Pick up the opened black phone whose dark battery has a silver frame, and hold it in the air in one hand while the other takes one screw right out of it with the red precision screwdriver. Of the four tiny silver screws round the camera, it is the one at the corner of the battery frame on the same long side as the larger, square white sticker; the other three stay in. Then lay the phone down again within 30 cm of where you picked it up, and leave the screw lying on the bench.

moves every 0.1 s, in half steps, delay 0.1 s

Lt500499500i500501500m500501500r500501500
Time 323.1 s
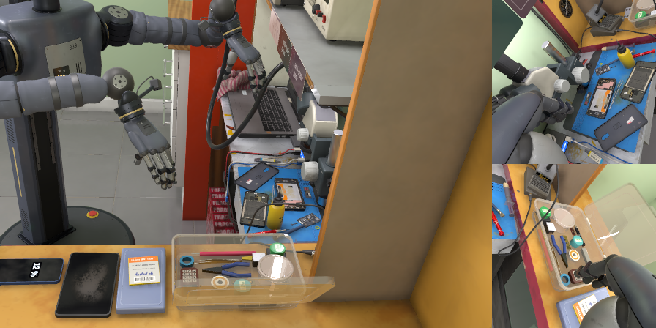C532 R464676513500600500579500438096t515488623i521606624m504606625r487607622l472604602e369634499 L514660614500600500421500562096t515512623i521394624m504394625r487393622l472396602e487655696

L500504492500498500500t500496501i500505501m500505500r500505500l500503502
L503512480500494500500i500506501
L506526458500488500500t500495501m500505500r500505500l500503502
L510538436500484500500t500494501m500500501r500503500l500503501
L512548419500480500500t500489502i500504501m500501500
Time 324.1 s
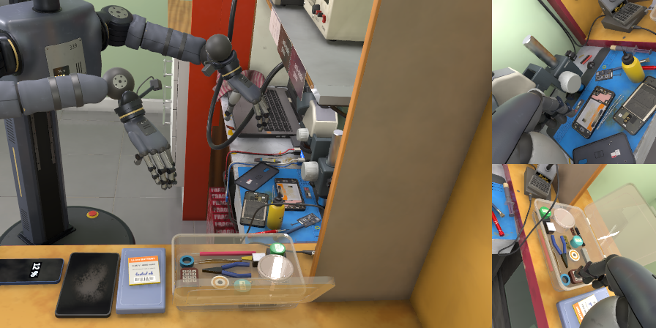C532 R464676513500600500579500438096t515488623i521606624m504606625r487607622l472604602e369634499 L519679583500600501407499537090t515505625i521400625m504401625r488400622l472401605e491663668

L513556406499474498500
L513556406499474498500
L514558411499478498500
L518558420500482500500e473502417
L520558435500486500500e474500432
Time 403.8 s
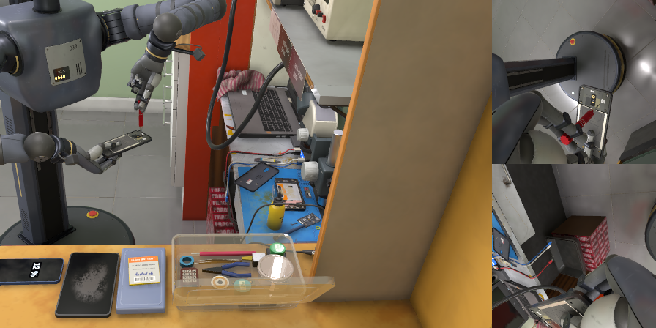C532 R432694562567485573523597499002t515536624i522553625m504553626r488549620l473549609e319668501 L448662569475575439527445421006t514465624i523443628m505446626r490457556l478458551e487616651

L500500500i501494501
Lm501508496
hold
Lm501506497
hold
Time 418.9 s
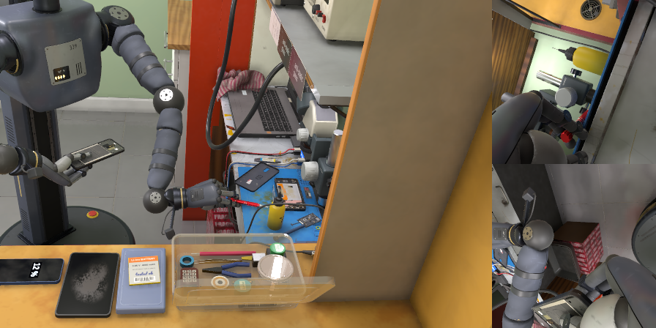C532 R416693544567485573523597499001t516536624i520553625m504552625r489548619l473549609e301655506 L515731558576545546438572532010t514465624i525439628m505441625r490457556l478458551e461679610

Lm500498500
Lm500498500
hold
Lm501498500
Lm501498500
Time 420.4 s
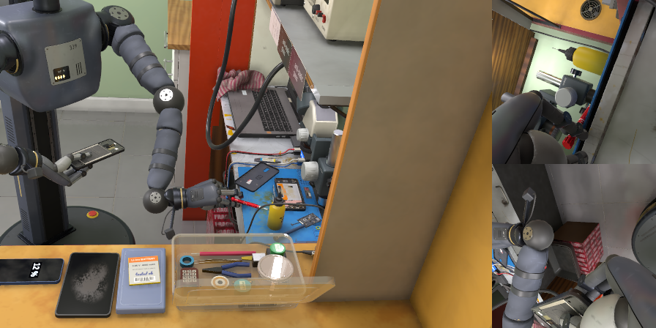C532 R416693544567485573523597499001t516536624i521553625m504552625r489548619l473549609e301655506 L515731558576545546438572533021t514465624i525439628m505418627r490457556l478458551e461679610

Lm500494499
Lm499496499
Lm499498499
Rt503529487i498478489
L496500501
L489502501
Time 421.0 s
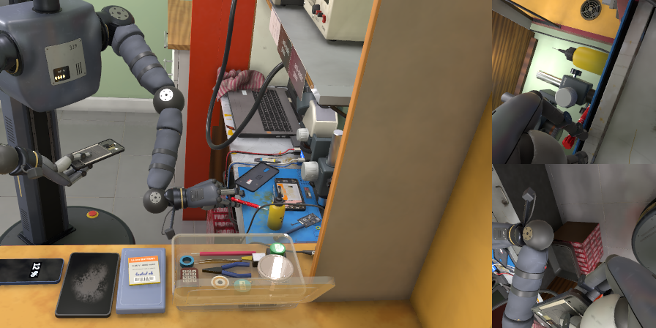C532 R416693544567485573523597499001t516536624i521553625m504552625r489548619l473549609e301655506 L515731558576545546438572533025t514465624i525439628m504410625r490457556l478458551e461679610

L480502505502502500500e505510512
L471502509504504499500e510516519
L462502513505506497500e511516521
L457502516507508498500e515514524
L462500513509508498500e511512521
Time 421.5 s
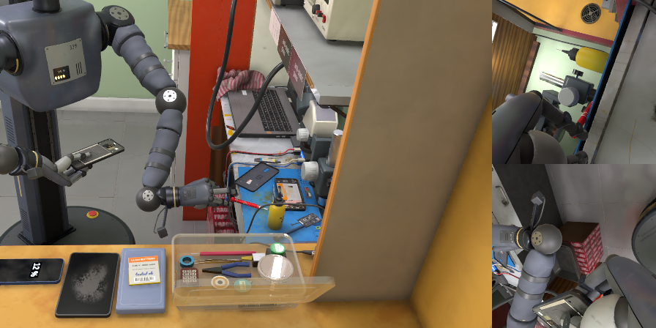C532 R416693544567485573523597499001t516536624i520553625m504552625r489548619l473549609e301655506 L508732560578543545440571536025t514465624i525439628m504410625r490457556l478458551e463681613

L473500510507506498500e507510514
L484500506e502506507
Rr500498499
hold
hold
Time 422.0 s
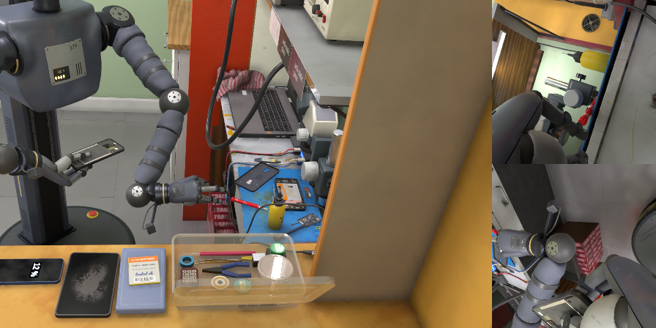C532 R416693544567485573523597499001t516536624i520553625m504552625r489548619l473549609e301655506 L502732562581540543442570542025t514465624i525439628m504410625r490457556l478458551e465684616

L500500500507508498500t501507500i499498500m501510501r500503507l501502507
L502500500516516496500t501508500i499493498m503522500e513502516
L506500501525526492500i498495498m502522500r500502506e522506534
L508500502534536488500i500493498m501515499e533508551
L510498502541544485500t500501500i500497498r500500502l500500502e542504564
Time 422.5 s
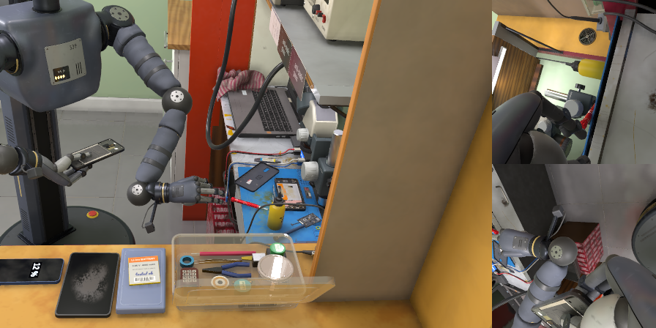C532 R416693544567485573523597499001t515536624i520553625m504552625r488549619l473549609e301655506 L503731562586533538450567555025t515472624i524436627m506428626r490460563l479461557e468684620

L510496502545546486500r500500502e546498571
L510496502545548486500r500500502e549482570
L512494503543548484500r500500502e549462560
L514494503543548484500e547456561
L514496503545548486500e543458568
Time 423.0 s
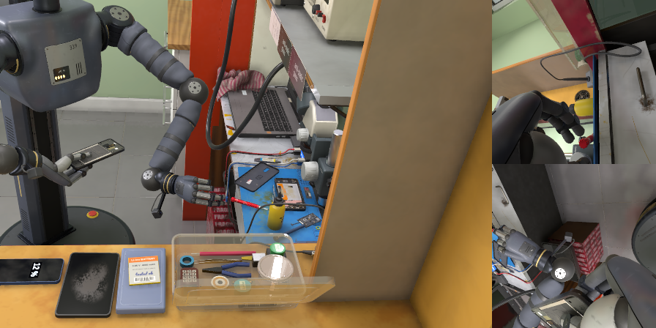C532 R416693544567485573523597499001t515536624i520553625m504552625r488549619l473549609e301655506 L506730561599511506490541591024t515473624i524434625m506434625r490460565l479461559e480681637

L513496505543546486500e536464577
L511494505538542487500e530466571
L509494504529532491500e521472557
L506496501520520495500e511484540
L504498499509510498500
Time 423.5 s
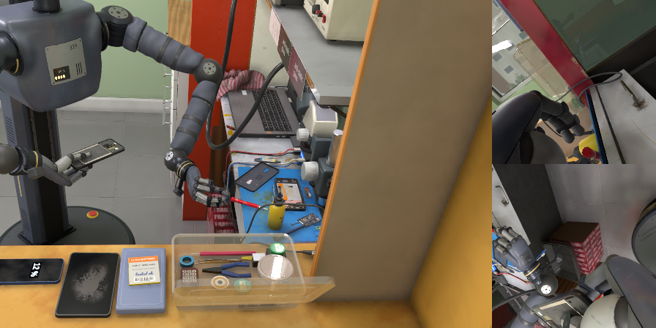C532 R416693544567485573523597499001t515536624i520553625m504552625r488549619l473549609e301655506 L508728561595503470530504595024t515473624i524433625m506434625r490460566l479461559e488672654

hold
hold
L500500500500500500500
Lt500498500i500502500m500502500
L502498500t500494499m500502499r500500499
L507498498t500498500m500502500r500501500
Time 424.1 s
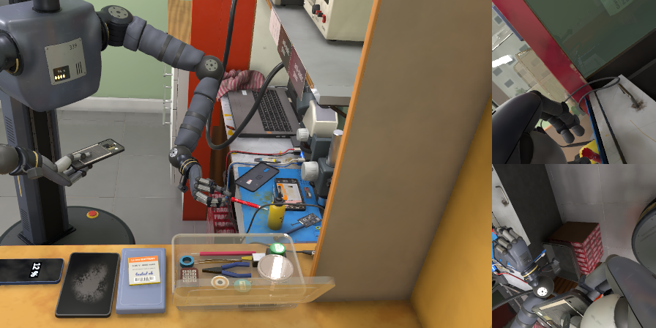C532 R416693544567485573523597499001t515536624i520553625m504552625r488549619l473549609e301655506 L509728561594503466534500594023t515472624i524434625m506434625r490460566l479461559e489671657

L513500497t500494498i499502499m500503499r500500499
L518500494t500502500i500499500m500499500r500500501
L522500493i500500501m500500501
L522500493i500500501m500499501
L522500493
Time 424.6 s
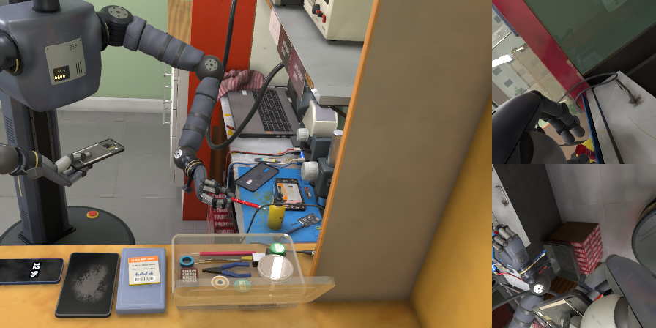C532 R416693544567485573523597499001t515536624i520553625m504552625r488549619l473549609e301655506 L513728559594503466534500594020t515470624i524435626m506435625r490460566l479461559e489671656

L518498494
L514498495
L509500498
L504500499
hold
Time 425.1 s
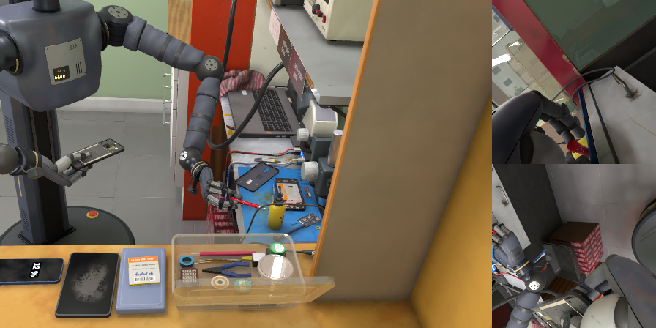C532 R416693544567485573523597499001t515536624i520553625m504552625r488549619l473549609e301655506 L517728558594503466534500594020t515471624i523436626m506436625r490460567l479461559e489670656

hold
Lt500496501i500506500m500505500
hold
Lt500495500i500506500m500505500
Lt500494500i500506500m500506500
Lt500494500i500506500m500505500
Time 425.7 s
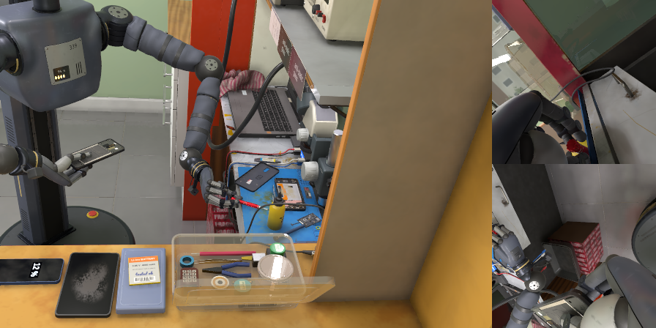C532 R416693544567485573523597499001t515536624i520553625m504552625r488549619l473549609e301655506 L517728558594503466534500594010t515467625i523442626m506441626r490460567l479461559e489670656

Lt500495500i500506500m500506500
Lt500500499i500502499m500506499
Lt501494498i499505498m500502499r500500499
Lt501488495i499506497m500503497r500500497l500500498
Lt501486496m500501498
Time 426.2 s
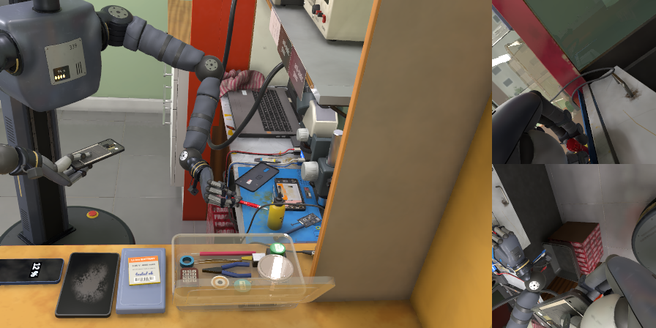C532 R416693544567485573523597499001t515536624i520553625m504552625r488549619l473549609e301655506 L517728558594503466534500594003t515465625i524446626m506447625r490460566l479461559e489670656

Lm500503498r500500497l501500497
Rt502529487m500497499r500498499 Lt501490497r500500497
Li498506498m500505498r500500497l501499498
Lr500500497l500500498
hold
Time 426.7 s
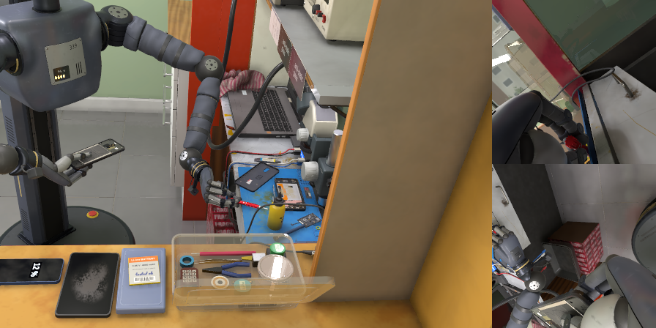C532 R416693544567485573523597499001t515536624i520553625m504553626r488550620l473549609e301655506 L517728558594503466534500594001t515461624i525446626m507445625r490460562l479460555e489670656

L498498500r500500497l500500498
L496496501
L493488502501500502500
L488478505503500505500m499505498r500499498l500499498
L482464508503500511500e512466517
